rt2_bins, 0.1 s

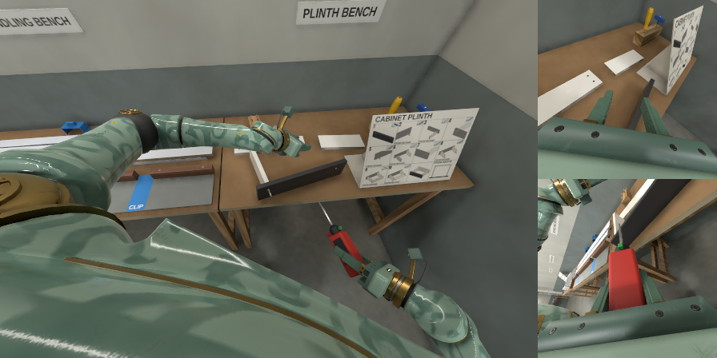R 289 -105 153, 38 83 -40, 53 -55 -64, 42. L 572 118 218, 74 -38 -56, -45 -90 2, 50. Base. Head 24 55. Camera 97 30 667, 52 24 -82, 41 -91 0

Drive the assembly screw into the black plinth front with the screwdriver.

0 128 128 128 128 128 128 182 128 128 128 128 128 128 140 128 128 128 128 128
